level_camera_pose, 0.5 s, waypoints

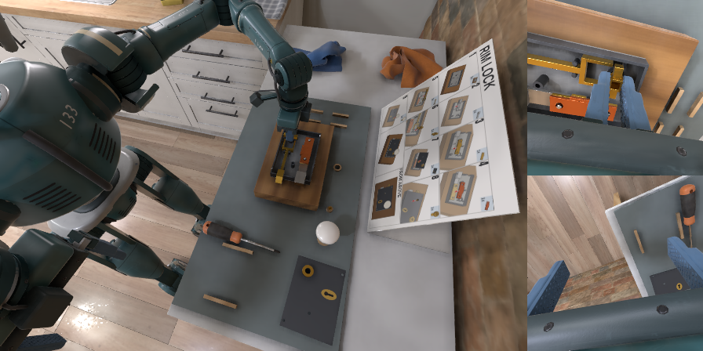R -268 360 18, 1 100 1, 44 -1 90, 110. L 33 567 429, 0 100 1, 28 -1 96, 13. Base. Camera 656, -7 88 47, 100 7 0
R433590255501600501544499590110 L508642357500600501528499596013 B500500500

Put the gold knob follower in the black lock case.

L508645357500600501529499596000
